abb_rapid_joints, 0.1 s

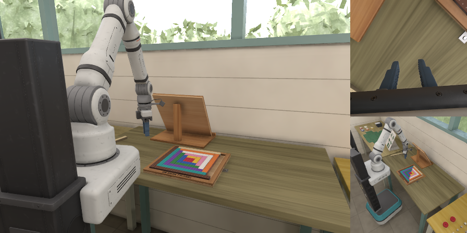R joints 1 34 119 -1 26 60, 516 -7 86, 0 -1 -100, -86 -51 0, 34. Torso joints 565. Base. Camera -539 -412 440, 94 23 -24, 23 -97 -2
MoveAbsJ [0.7,34.5,119.1,-1.1,26.5,59.9], vmax, fine, tool0;
g_MoveTo 34.5;
Set_torso [565.2];
Set_base [0.0,0.0,0.0];

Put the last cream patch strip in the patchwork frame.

MoveAbsJ [-5.7,33.8,117.6,0.2,28.5,57.1], vmax, fine, tool0;
Set_base [0.1,0.0,0.0];
